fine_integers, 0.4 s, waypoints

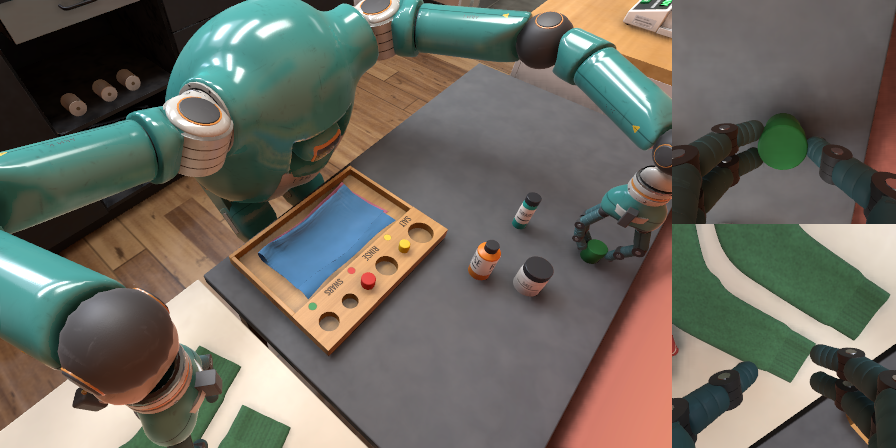R 423 -484 141, 0 -1 -100, -78 62 -1, 38, tips 0 -28 145, 12 27 146, -12 27 146. L 685 192 38, 0 0 -100, 100 -2 0, 30, tips 0 24 146, 12 -23 147, -12 -23 147. Base. Camera 613 -461 654, -41 46 -79, 74 68 1
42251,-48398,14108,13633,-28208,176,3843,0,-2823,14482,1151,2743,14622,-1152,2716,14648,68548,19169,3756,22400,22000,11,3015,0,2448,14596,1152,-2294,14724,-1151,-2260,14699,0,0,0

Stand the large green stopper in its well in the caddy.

42248,-48403,14106,13631,-28207,175,3837,0,-2878,14476,1152,2720,14619,-1152,2783,14641,68542,19165,5613,22399,22001,11,1159,0,-16,13507,1151,-348,14013,-1152,-422,14022,-6,1,0
